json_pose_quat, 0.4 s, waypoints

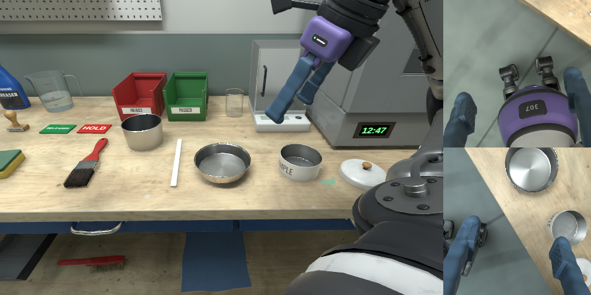R 249 -377 254, 36 0 -93, 0 -100 0, 81. L 445 -8 341, 0 0 -100, 0 -100 0, 100. Camera 102 -63 390, 58 -59 -56, -72 -70 0
{"right": {"position": [0.249, -0.377, 0.254], "rotation": [0.001, -0.983, -0.001, -0.183], "gripper": 0.081}, "left": {"position": [0.445, -0.008, 0.341], "rotation": [0.001, 1.000, 0.000, 0.000], "gripper": 0.100}}

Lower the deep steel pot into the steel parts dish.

{"right": {"position": [0.258, -0.385, 0.246], "rotation": [-0.002, -0.980, -0.001, -0.197]}, "left": {"position": [0.445, -0.009, 0.341], "rotation": [0.000, 1.000, 0.000, 0.000]}}
